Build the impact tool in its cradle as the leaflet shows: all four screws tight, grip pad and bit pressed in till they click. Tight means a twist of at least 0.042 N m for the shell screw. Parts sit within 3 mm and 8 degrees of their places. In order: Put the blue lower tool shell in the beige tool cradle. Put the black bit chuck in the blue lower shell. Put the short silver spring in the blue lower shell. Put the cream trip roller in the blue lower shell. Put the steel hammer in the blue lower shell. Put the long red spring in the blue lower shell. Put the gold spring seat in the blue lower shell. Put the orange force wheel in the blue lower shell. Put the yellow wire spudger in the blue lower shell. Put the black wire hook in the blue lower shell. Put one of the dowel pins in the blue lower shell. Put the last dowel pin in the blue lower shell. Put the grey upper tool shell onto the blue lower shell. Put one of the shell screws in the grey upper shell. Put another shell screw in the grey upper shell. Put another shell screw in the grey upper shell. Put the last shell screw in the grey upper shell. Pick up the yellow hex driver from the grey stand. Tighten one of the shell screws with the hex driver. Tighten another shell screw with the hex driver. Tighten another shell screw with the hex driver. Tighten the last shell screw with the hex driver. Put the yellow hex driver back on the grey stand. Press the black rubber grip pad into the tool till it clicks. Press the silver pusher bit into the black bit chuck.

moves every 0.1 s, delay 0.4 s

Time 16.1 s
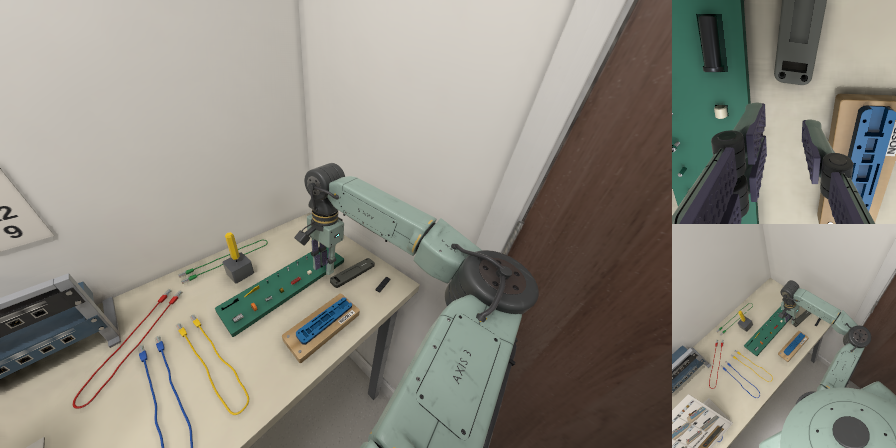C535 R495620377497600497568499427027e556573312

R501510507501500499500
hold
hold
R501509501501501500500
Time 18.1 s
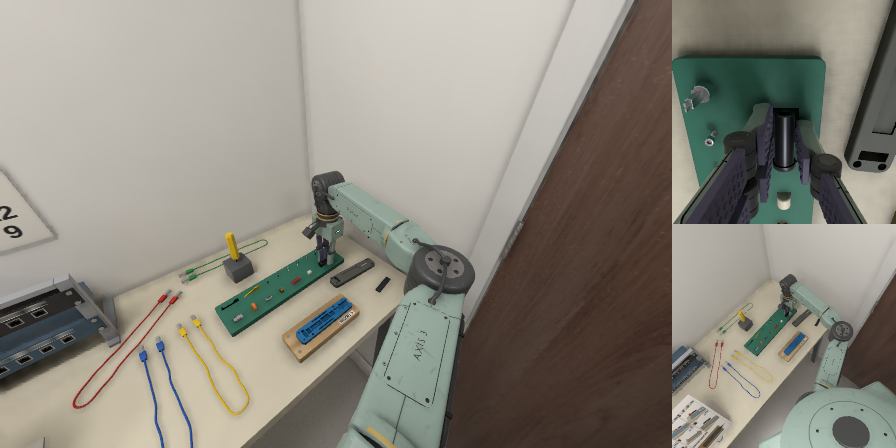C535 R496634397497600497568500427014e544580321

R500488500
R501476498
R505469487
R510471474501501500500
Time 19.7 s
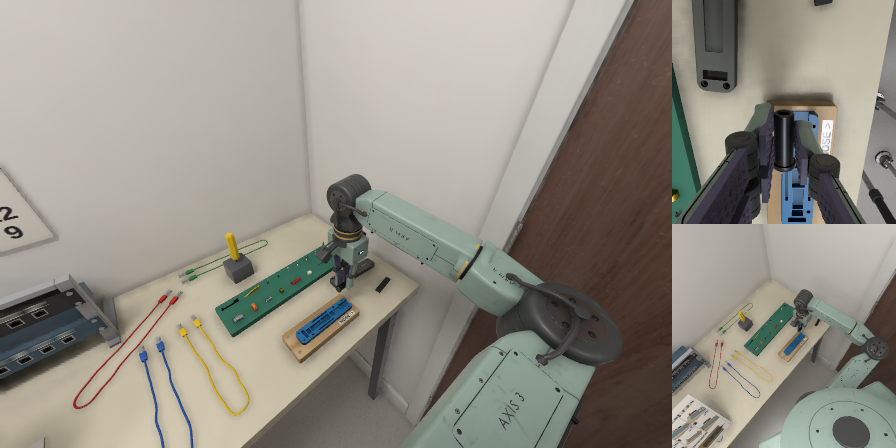C535 R510622358500600500566500425014e572576293

hold
R500500500
hold
R500503500
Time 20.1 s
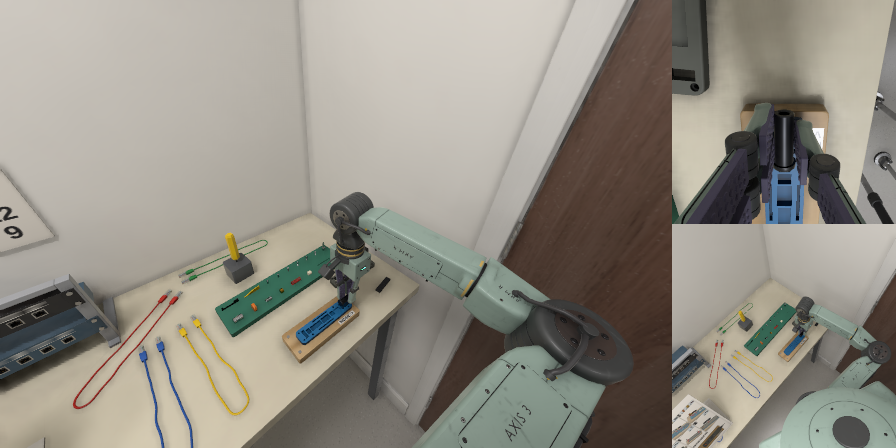C535 R510629356500600500566500424014e573579292

R500505500
R500505500
R500505501
R500506501
R500499500
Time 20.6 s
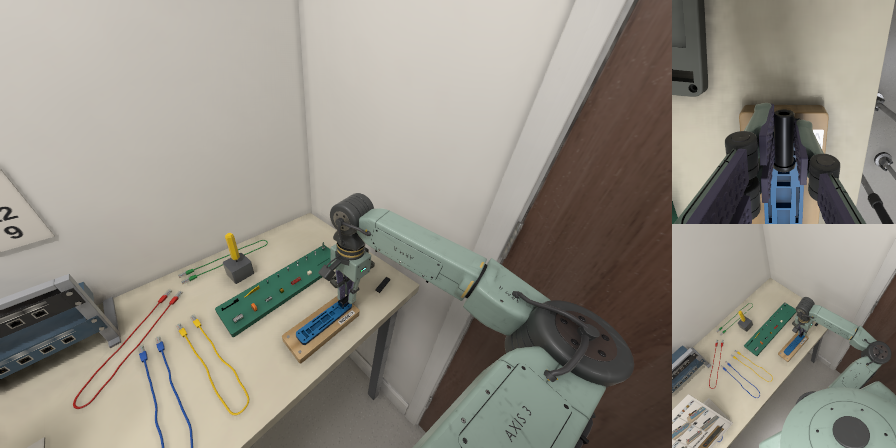C535 R510630356500600500566500425014e573579292

hold
hold
hold
hold
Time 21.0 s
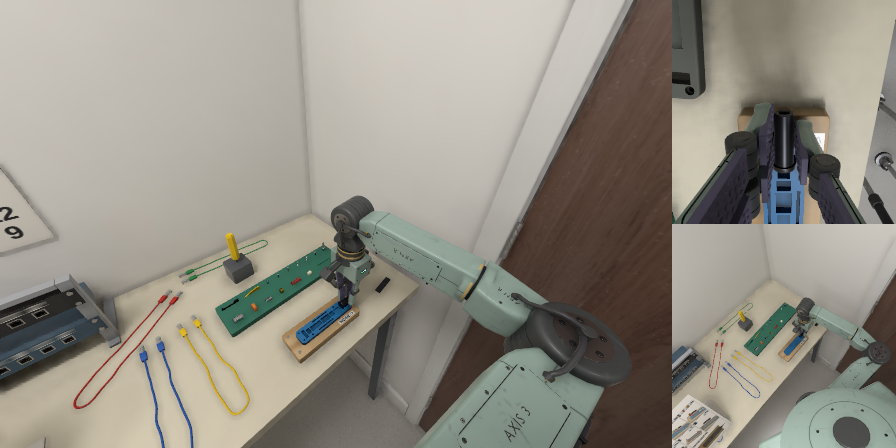C535 R510631356499600500566500425014e573580292

hold
hold
R501501500
hold
R500500501
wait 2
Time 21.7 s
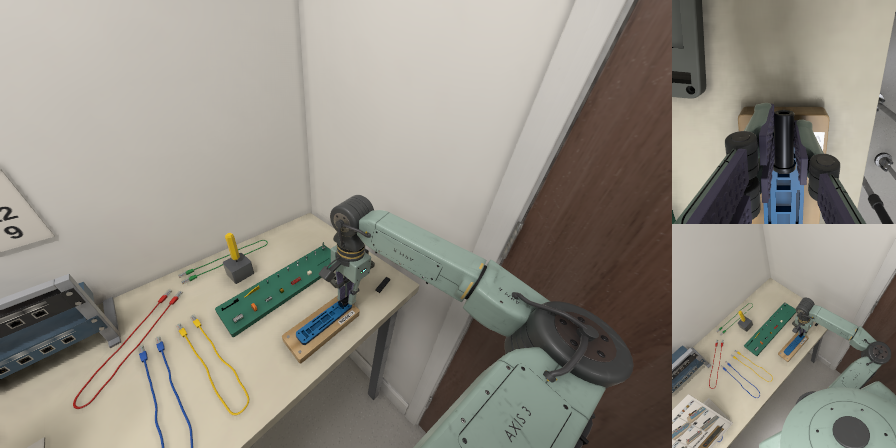C535 R510630356500600500566500425014e573579291

hold
R500501500
R500503500
R500504500
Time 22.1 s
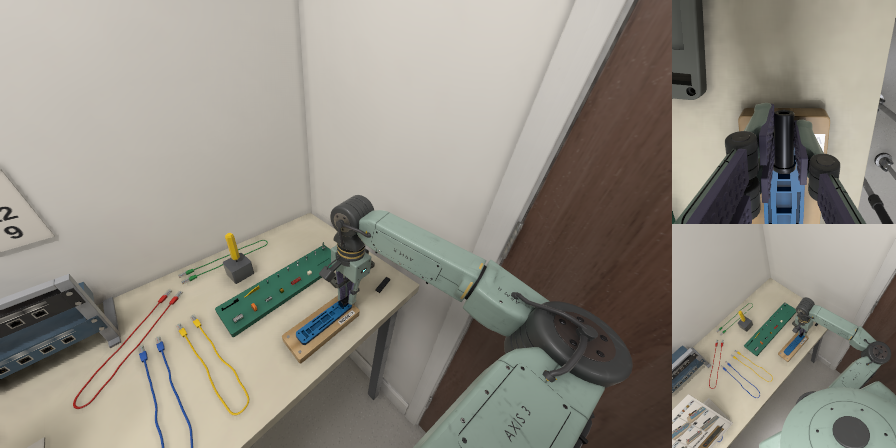C535 R511630356500600500566500425014e573579292

hold
hold
hold
R500500499500500500514
R500500500500500500508
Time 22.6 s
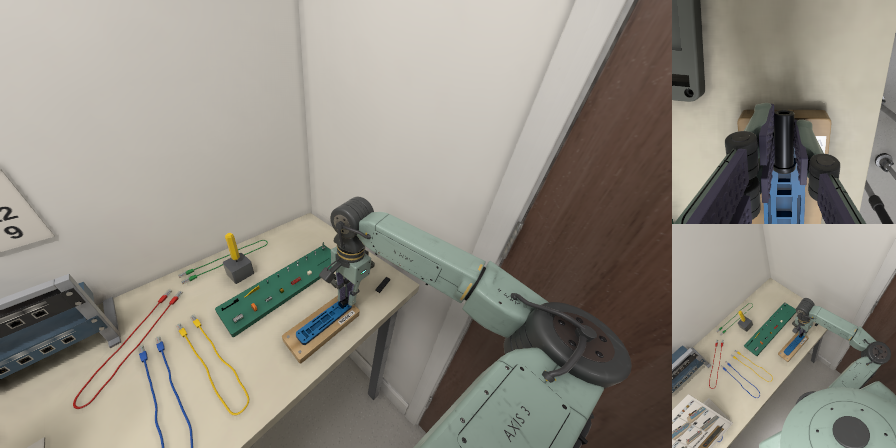C535 R511632357500600500566500425014e573580292

R500500500
hold
R500493500
R500479500
R489473500
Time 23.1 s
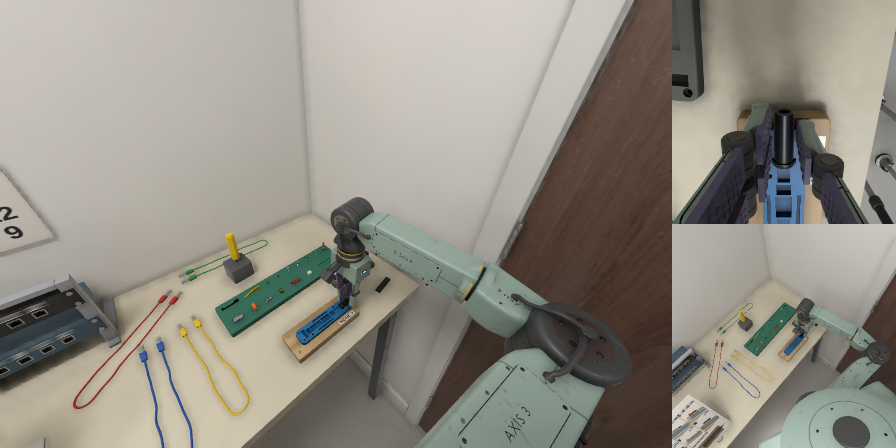C535 R511632356500600500566500424021e573580291

R470477500
R455487501500499500500
R446496501
R444502500500499500500
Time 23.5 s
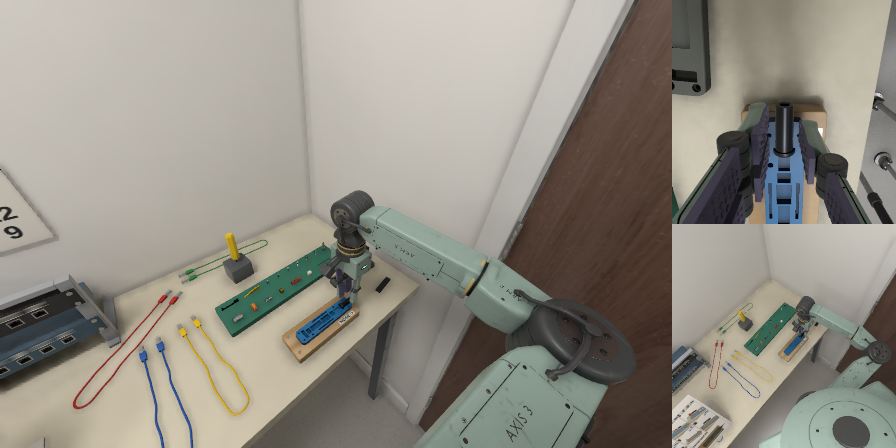C535 R509625357500600500566500424022e572576293

R443503500
R445503501500499500500
R443503501500498501500
R446506501
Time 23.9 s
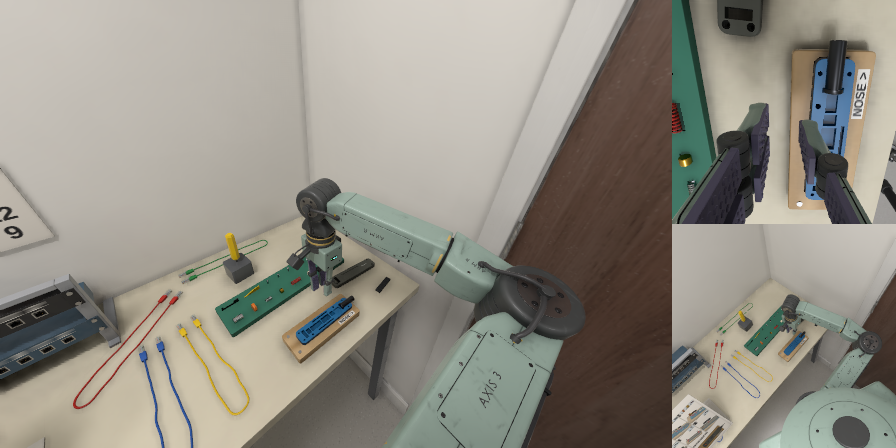C535 R491622357500600500566500425022e565573302

R450510500
R463515500
R480520500
R494518501
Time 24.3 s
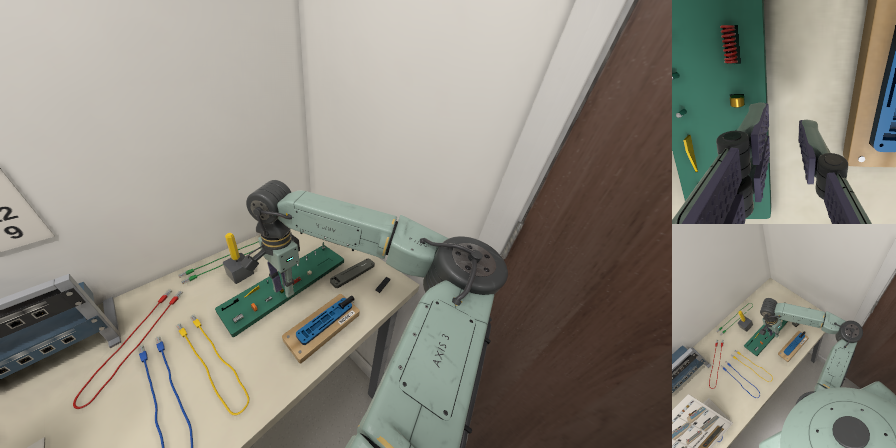C535 R467623357500600500568500427022e550571316

R499510500
hold
R501500500500499500500
hold
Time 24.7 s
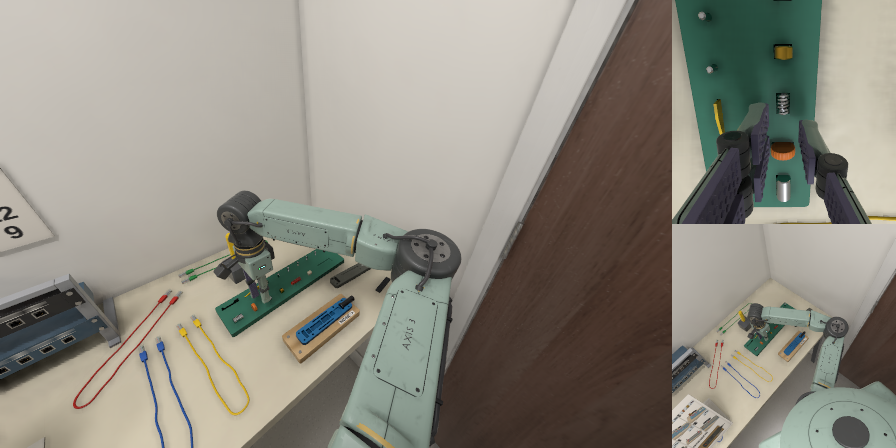C535 R454630358500600500568500426022e538573324

hold
R500503500
R500507501
R500509501
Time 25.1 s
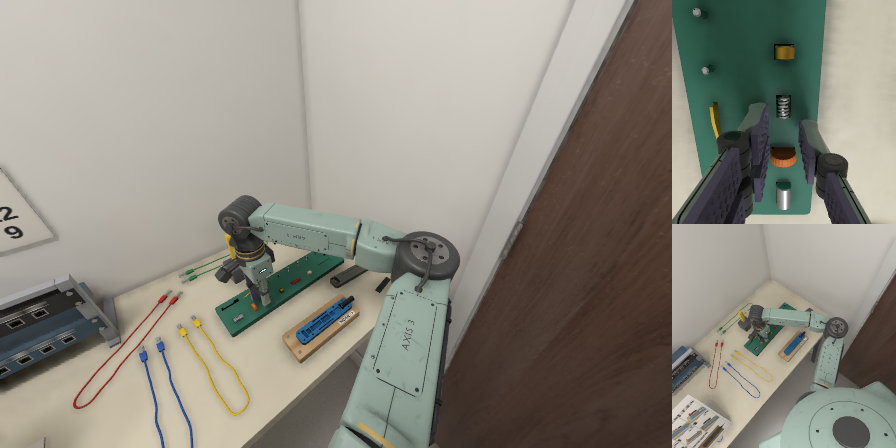C535 R454631358500600500568500427022e538575324

R501508501
hold
hold
R500500500500500500490
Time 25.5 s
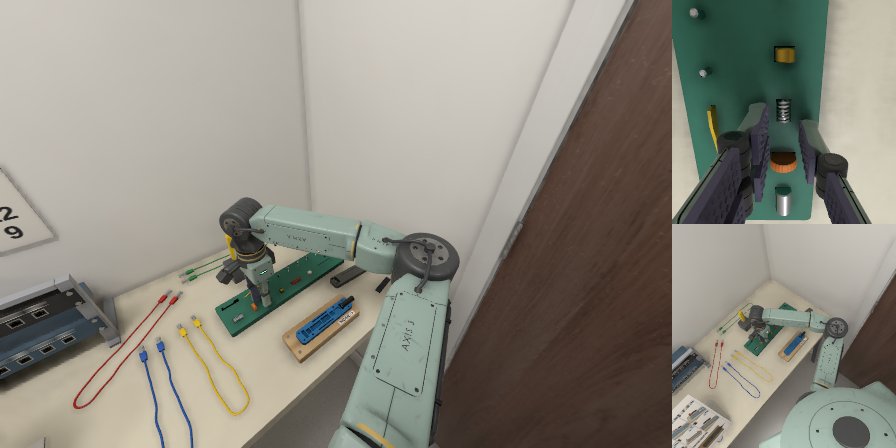C535 R454634358500600500568500427022e538576324

R500500500500500500478
hold
hold
hold
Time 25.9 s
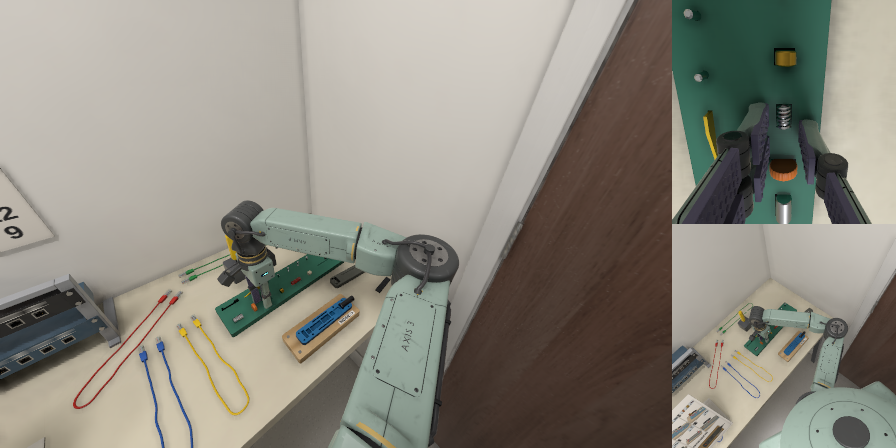C535 R454635358500600500568500427022e538576324

hold
hold
hold
R500487500
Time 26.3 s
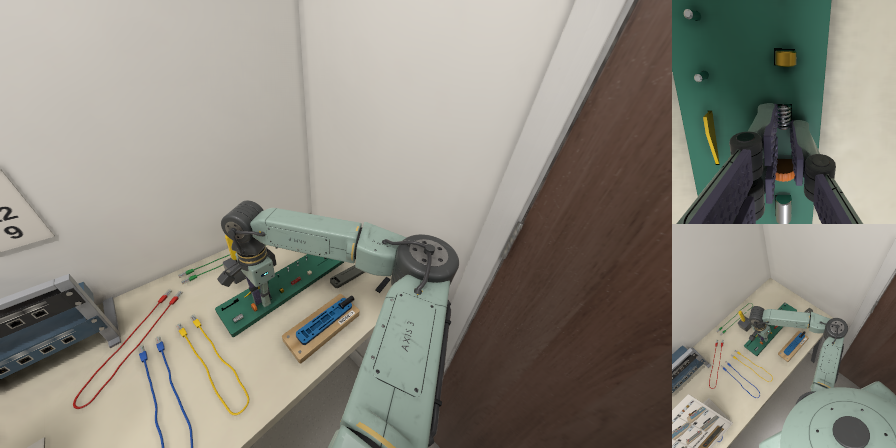C535 R454635358500600500568500427009e538576324

R503475499
R516470496e512489492
R531473493500501500500
R543482492
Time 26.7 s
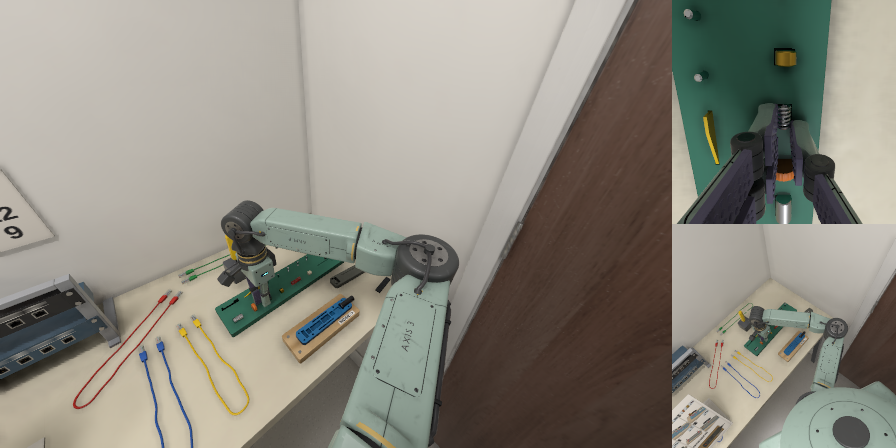C535 R454634358500600500568500427009e538576324

R550491490
R553496488499501500500
R553496488499502500500
R552497489
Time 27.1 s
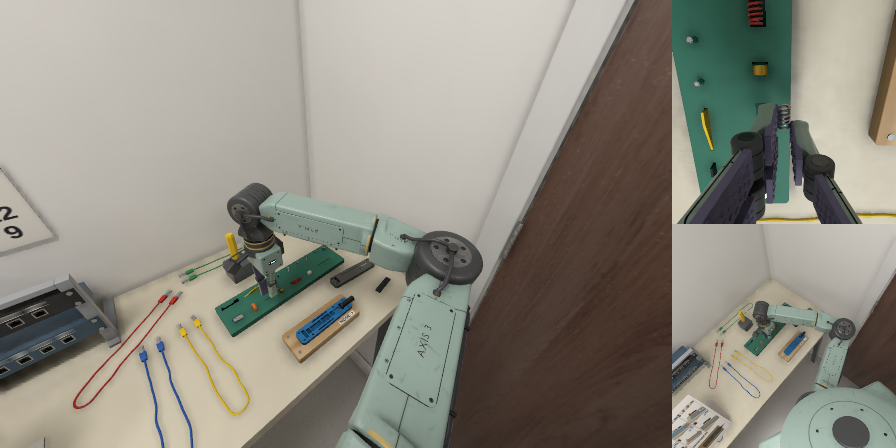C535 R463623356500600501568501427009e543572320

R551499490500501499500
R540508492
R528518494499501499500
R514523497
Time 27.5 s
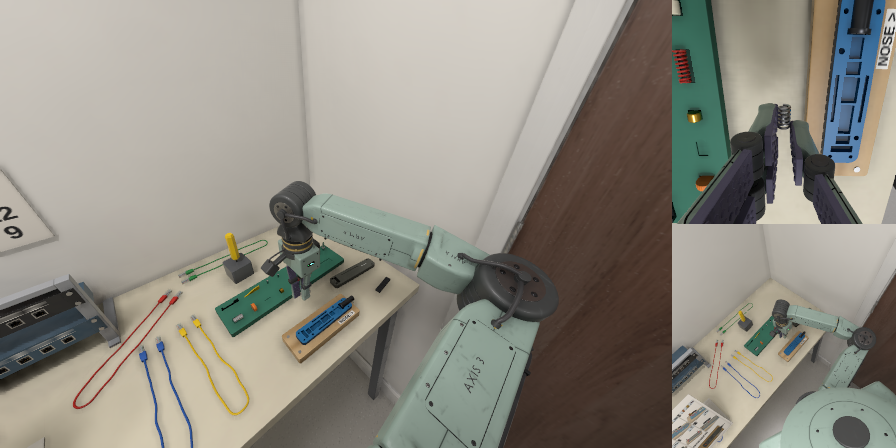C535 R485620351499600500567501425009e560572307

R505520499
R501512500
R500505500
hold
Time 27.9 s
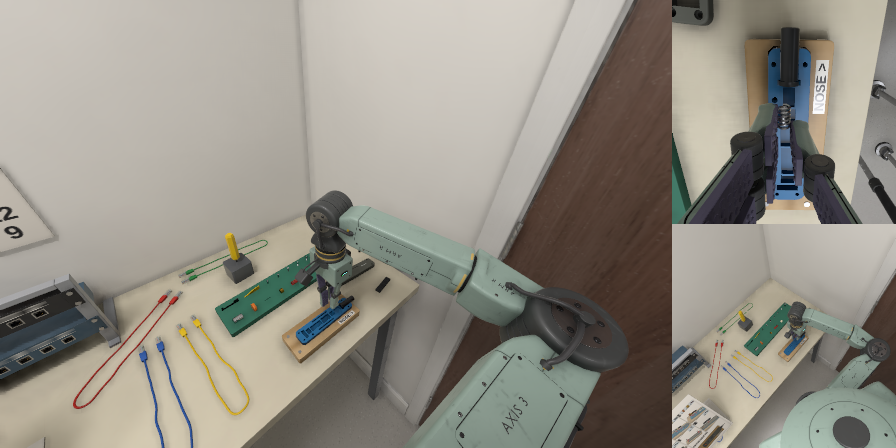C535 R500626348500600500566500425009e572576293

hold
hold
R500502500
R499504500
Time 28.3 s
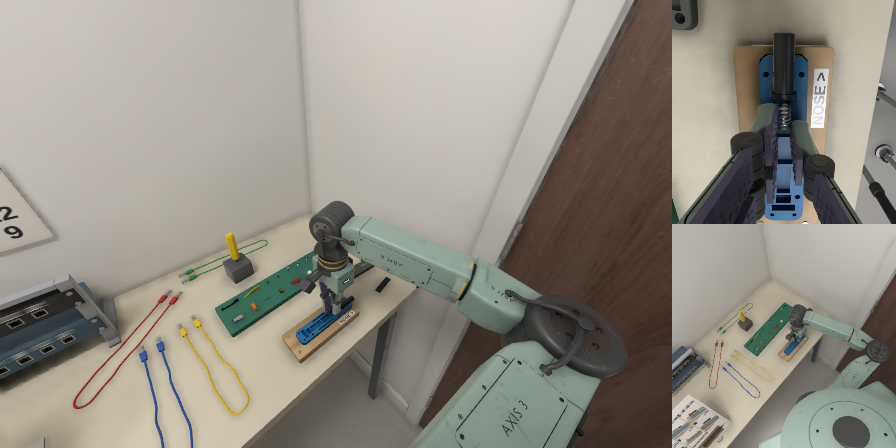C535 R501629348500600500566500425009e572578293

R499506500
R500505500
R500503500
hold
hold
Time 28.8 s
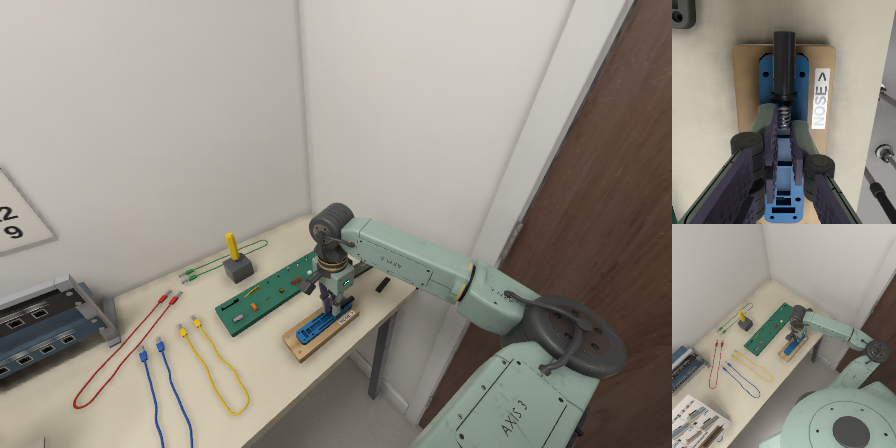C535 R500631348500600500566500425009e572578293

hold
R500500500500500500514
R500500500500500500508
hold
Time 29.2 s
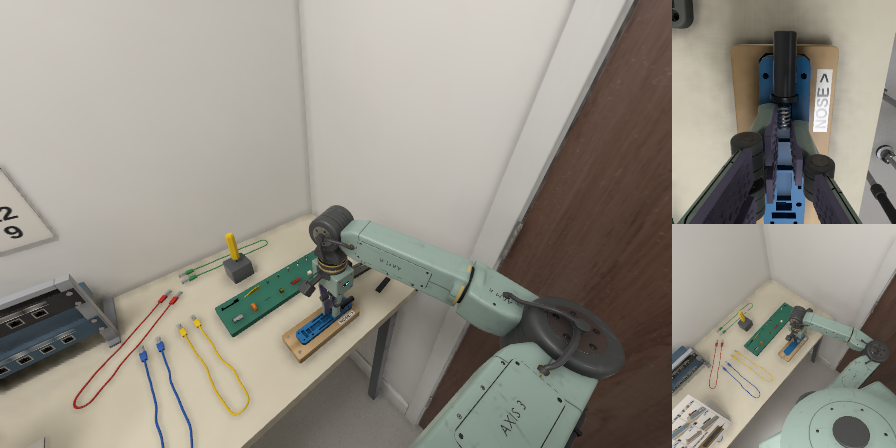C535 R500632348500600500566500425009e572579293

hold
R500493500
R500481500
R496475508500500500507
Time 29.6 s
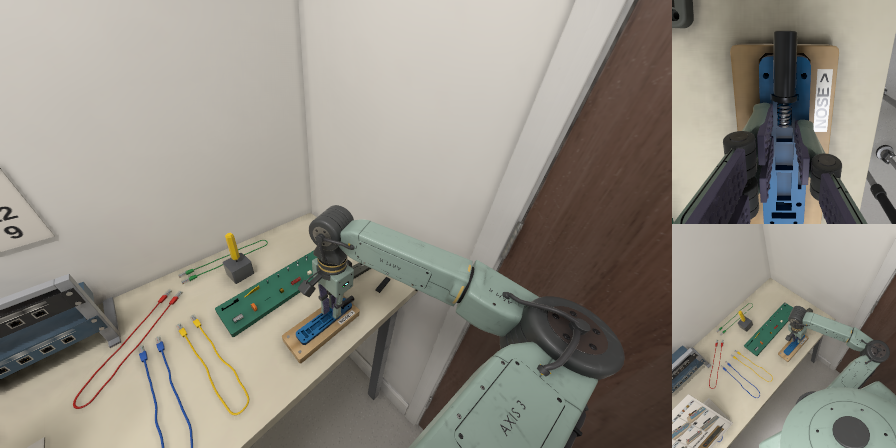C535 R500632348500600500566500425017e572579293

R488477523500499500500
R480485536
R476495543500498500500
R474502546
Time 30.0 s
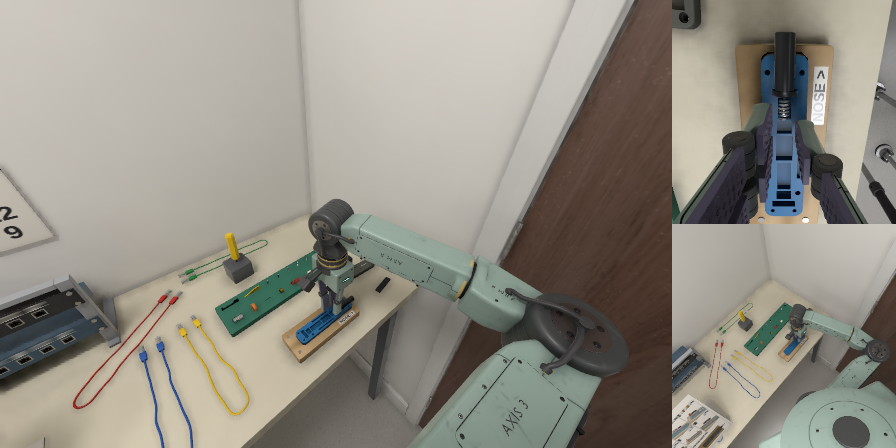C535 R500627348500600500566500425017e572577293

R475504546501499500500
R476506544501499500500
R478511541501499500500
R483517530501499500500
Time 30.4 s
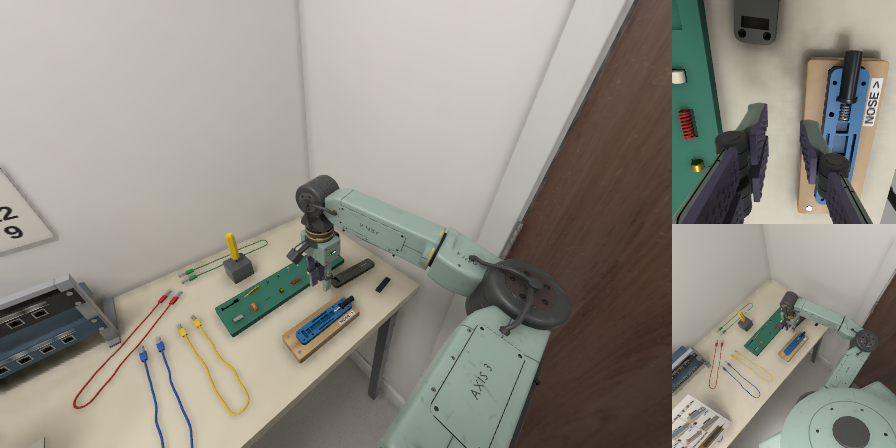C535 R491622366500600499567499426024e559573308

R491521516
R498518506
R500510501
hold
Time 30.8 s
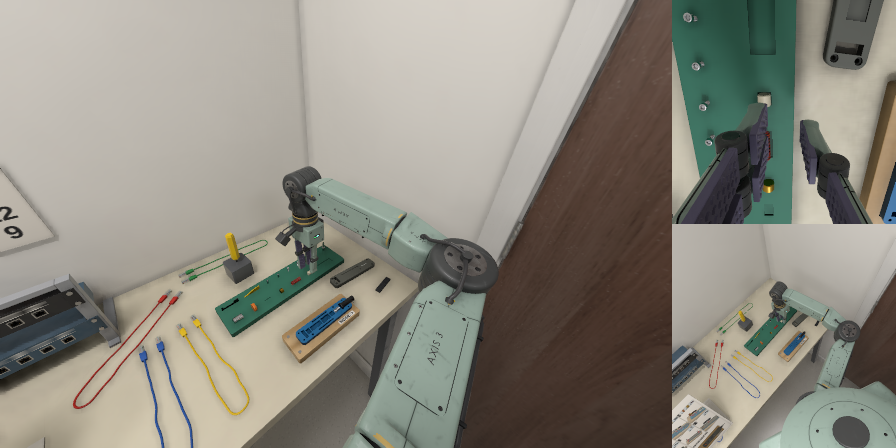C535 R482626382500600499568499427024e546574319

R500500500
hold
hold
R500504500
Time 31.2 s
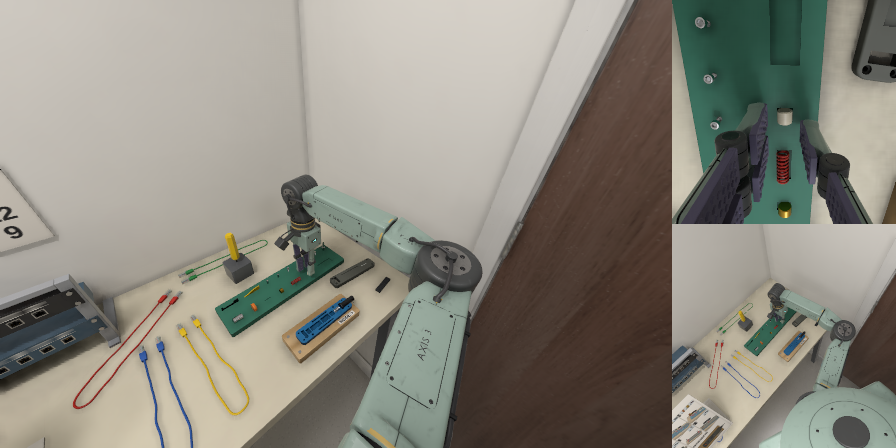C535 R481631383500600500568500427024e545576320

R500508500e501508500
R501509499
R501509499
hold
hold
